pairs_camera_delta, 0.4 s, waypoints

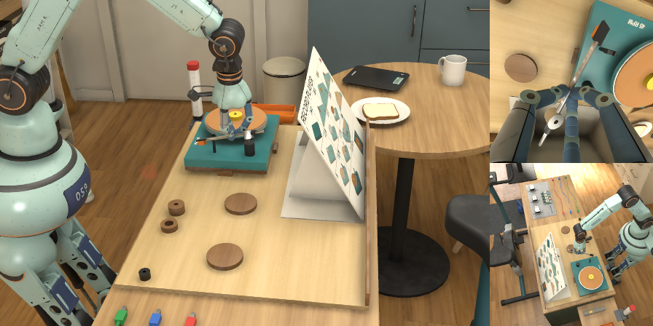R -27 -77 1486, 5 79 61, 43 -57 70, 2, tips 0 -14 147, 5 4 145, -6 5 146. Base. Camera 869, -5 -85 -53

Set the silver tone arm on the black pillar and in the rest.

position x=-10 y=-30 z=+52 rotation rx=+0.2 ry=-10.7 rz=-9.6 grip=-1 thumb thumb_x=+0 thumb_y=+15 thumb_z=-8 index index_x=-16 index_y=-10 index_z=-12 middle middle_x=+17 middle_y=-10 middle_z=-11 | base forward=-1 left=+0 turn_left=+0.0
